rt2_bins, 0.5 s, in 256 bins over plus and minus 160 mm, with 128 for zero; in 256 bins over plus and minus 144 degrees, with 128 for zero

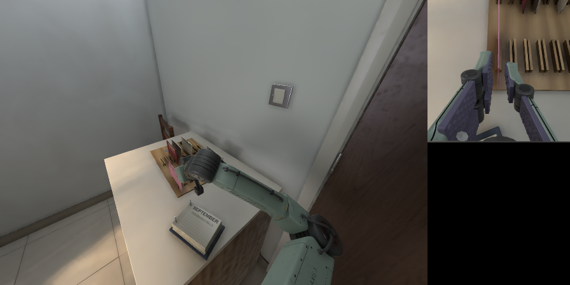R 650 234 155, 52 56 -65, 74 -68 1, 14. Base. Camera 245 18 552, 85 17 -50, 20 -98 0

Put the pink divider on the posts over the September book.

0 140 139 106 128 128 128 225 128 128 128
